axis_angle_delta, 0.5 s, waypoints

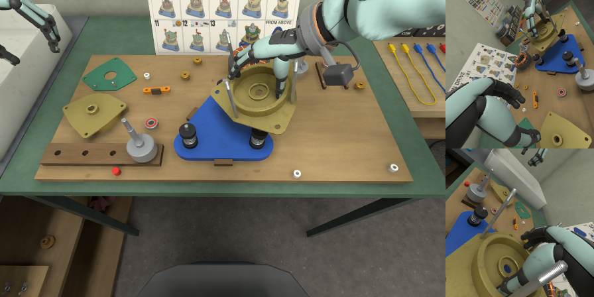R 497 -69 955, 4 4 -100, 47 88 6, 80, tips 13 1 106, 22 96 101, 5 90 106. L 499 298 1025, 0 -1 -100, -57 82 0, 45, tips 13 -10 104, 20 -68 105, 6 -68 105. Base. Head 0 46. Camera 202 1 1240, 49 0 -87, 0 -100 0

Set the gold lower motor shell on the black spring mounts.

right position: -0.5 5.4 -0.8; rotation: 0.04 0.01 1.00 38.1; gripper: 8.1; thumb: 0.0 -1.3 -0.4; index: -0.1 -0.6 0.4; middle: 0.0 0.0 -0.1
left position: 0.0 0.0 0.0; gripper: 4.5; thumb: 0.0 0.0 0.0; index: 0.0 -0.1 0.0; middle: 0.0 0.0 0.0
base: 0.0 0.0 0.0
